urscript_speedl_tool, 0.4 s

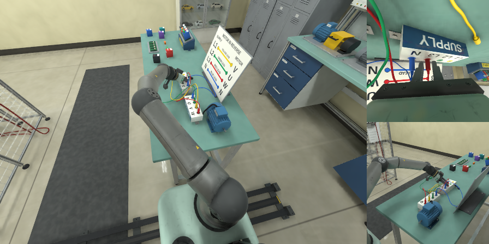R 15 585 798, 56 64 53, -68 0 73, 21. Camera 652, 0 80 60, 100 0 0

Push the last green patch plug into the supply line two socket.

speedl(in_tool([-0.001, -0.001, -0.028, 0.00, 0.00, 0.00]), a=5)
rq_move(205)
